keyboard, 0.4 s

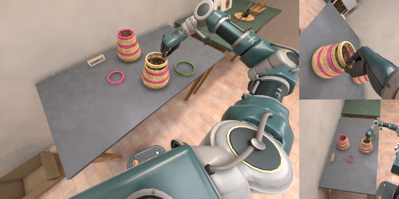R 86 352 490, -23 95 23, -91 -12 -41, 0, tips 15 35 124, 16 55 126, 6 44 67, -10 42 59, -21 40 54. Base. Camera 534, 0 86 50, 100 0 0

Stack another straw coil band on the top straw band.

> f8 w1 z2 thumb -1 -6 1 index 0 6 1 ring 0 0 -1
